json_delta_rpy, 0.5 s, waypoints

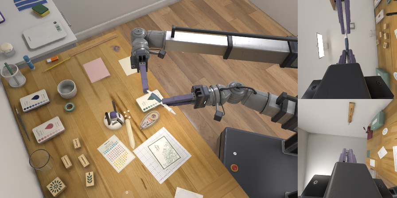R 778 146 379, -34 94 0, 0 0 -100, 9. L 701 185 379, 92 39 0, 0 0 -100, 8. Camera 677 580 1047, 10 -51 -86, -97 -23 2

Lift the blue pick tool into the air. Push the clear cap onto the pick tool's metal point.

{"right": {"position": {"x": 0.8, "y": -1.8, "z": -0.2}, "rotation": {"roll": 0.0, "pitch": 0.0, "yaw": -0.1}, "grip": 0.00}, "left": {"position": {"x": -11.9, "y": -4.7, "z": 0.9}, "rotation": {"roll": -0.1, "pitch": 0.0, "yaw": -0.1}, "grip": 0.58}}
